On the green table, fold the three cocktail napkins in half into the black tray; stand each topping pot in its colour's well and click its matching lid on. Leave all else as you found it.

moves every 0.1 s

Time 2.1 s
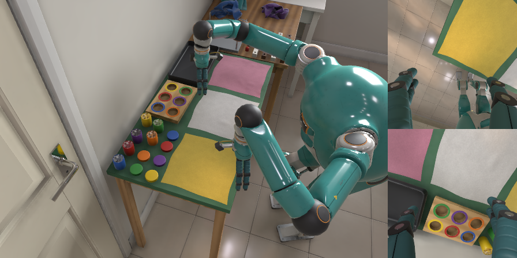C550 R510722507500600500506500400126t500425646i512574647m488574647e553696558 L539715393499600500494500600126t500575645i512426647m488426647e577691338

hold
R500497500 L500497500
R500490500e502489500 L500491500e501491500
R500482500e503480500 L501483500e503482500
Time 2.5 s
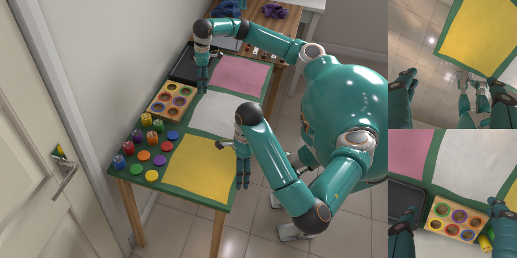C550 R510718507499600500506500400126t500425646i512574647m488574647e554694558 L539712393499600500494500600126t500575645i512426647m488426647e577690338

R501476500500500501500e503477499 L501476500500500501500e503477501
R501473500e502477497 L500473500e501477503
R500473500e502476497 L500473500e501476503
R500477500e502477498 L500477500e502478501
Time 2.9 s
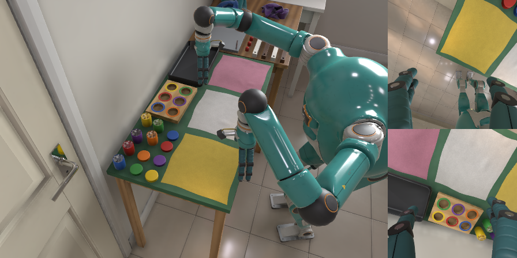C550 R510707507499600500506500400126t500425646i512574647m488574647e555683557 L539700393499600500494500600126t500575645i512426647m488426647e577679339

R500478500e503478498 L500478500e503478501
R500479500e503478498 L500478500e503477501
R500479500e503478498 L500479500e503478501
R499484500e503481498 L499484500e503481501
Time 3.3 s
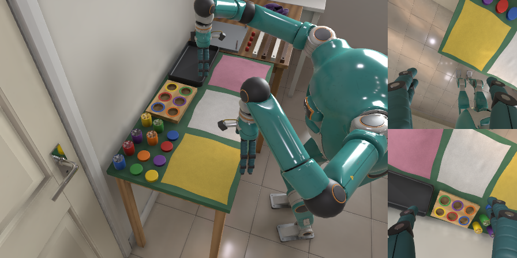C550 R510697507499600500506500400126t500425646i512574647m488574647e556674556 L539691393499600500494500600126t500575645i512426647m488426647e579669340

R499493500e503487499 L499492500e503486500
R499500500500500499500 L499500500500500499500
R500502500
hold
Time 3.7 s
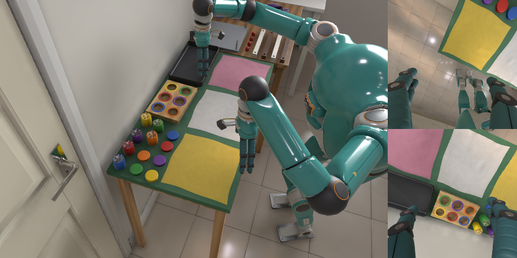C550 R510697507500600500506500400126t500425646i512574647m488574647e556671556 L539691393500600500494500600126t500575645i512426647m488426647e579666340

hold
hold
B501500497
B506498487
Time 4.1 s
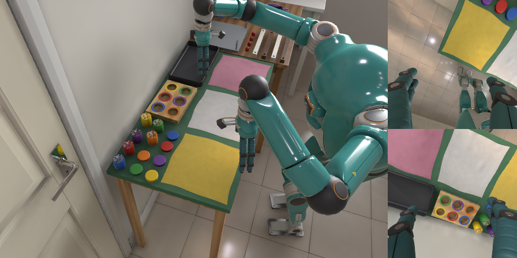C550 R510697508500600500505500400126t500425646i512574647m488574647e557671556 L538690394500600500495500600126t500575645i512426647m488426647e579666340

B514494472
B521491456
B527489444
B530487436
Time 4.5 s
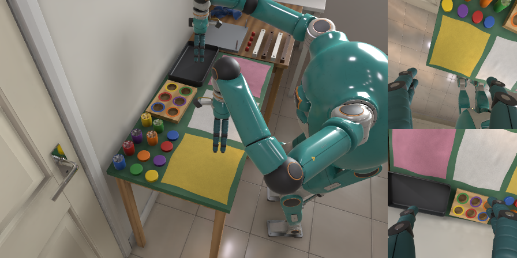C550 R509697531500600500491500400126t500425646i512574647m488574647e561671570 L520690414500600500509500600126t500575645i512426647m488426647e556666353

B532486433
B531486434
B528488439
B523490449
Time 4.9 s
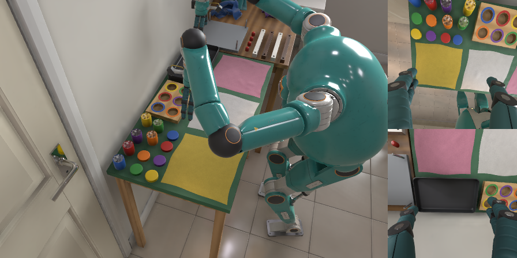C550 R512697563500600500472500404126t500425646i512574647m488574647e571671591 L500690447500600500529500596126t500575645i512426647m488426647e524666380

B517493464
B510496480
hold
hold
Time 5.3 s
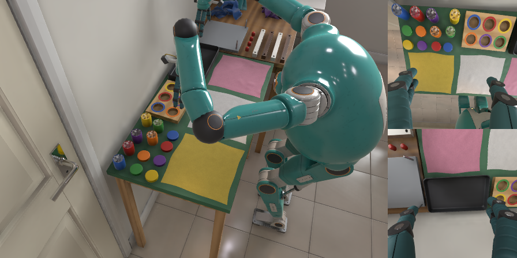C550 R514697572500600500467500406126t500425646i512574647m488574647e576671599 L496690456500600500533500594126t500575645i512426647m488426647e513666391

hold
hold
hold
hold
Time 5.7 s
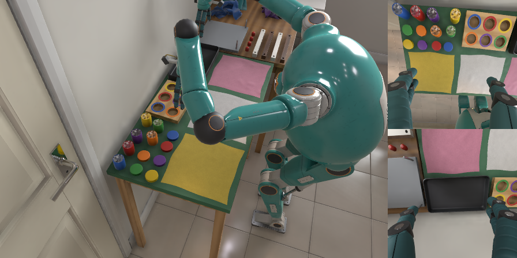C550 R514697571500600500467500406126t500425646i512574647m488574647e576671598 L497690455500600500533500594126t500575645i512426647m488426647e514666390

hold
R507500500500497500500t500503500i500497500m500497500e507496505 L507500510500497500500t500497500i500504500m500504500e499495505
R513501501500493500500t500512500i500489500m500489500e514491509 L514500520500494500500t500488500i500512500m500512500e497488510
R517501502500492500500i500488500m500488500e518489511 L518500526500492500500t500488500i500512500m500512500e497484514
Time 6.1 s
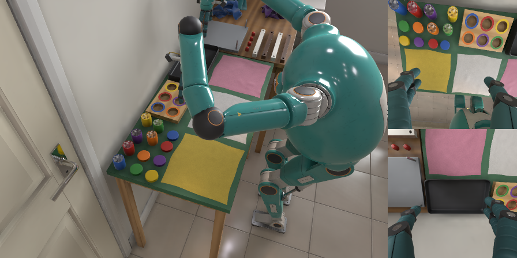C550 R518697571500600501473501404116t500433646i512566647m488566647e579669600 L500690461500600500528500596115t500567646i512435647m488435647e513664393

R519501501500491500500t500510499i500489499m500489499e519489511 L520501529500491500500t500490500i500511500m500511500e498480515
R521502500500489500500t500507499i500490499m500490499e520491511 L521502531500490500500t500493500i500511500m500511500e498479519
R522502500499488500500t500506500i500489500m500489500e520494511 L523501533500490500500t500494500i500511500m500511500e497480524
R524503501499488499500t500506500i500488500m500488500 L524503534501489500500t500495500i500511500m500511500e496486528
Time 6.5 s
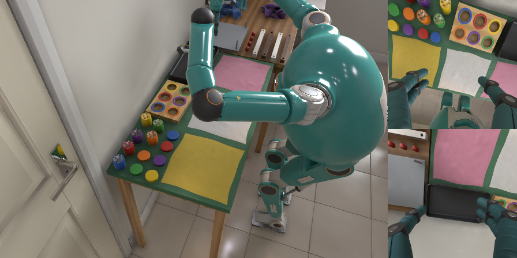C550 R527698571500600500489500401093t500442646i512552647m488552647e588665605 L510691475499600499513501599092t500557646i512448647m488448647e512655402

R524504501500487500500t500506500i500487500m500487500 L525504536501488500500t500494500i500511500m500511500e495491530
R524505501500486500500t500508500i500488500m500488500 L525505536500487499500t500493500i500511500m500511500
R524506501499486499500t500508500i500488500m500488500 L525505536500486500500t500491500i500511500m500511500
R525508501499485499500t500509500i500495500m500495500 L526507537501485500500t500491500i500511500m500511500
